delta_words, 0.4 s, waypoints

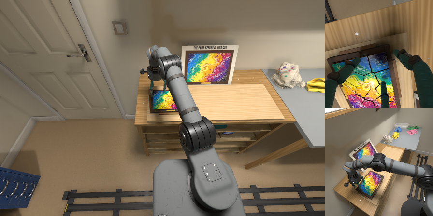R -43 737 676, 0 100 0, -52 0 86, 100. Base. Camera 814, 0 82 58, 100 0 0

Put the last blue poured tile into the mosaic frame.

R right 32 up 29 near 23 tipaway 1 cw 15 B500500500
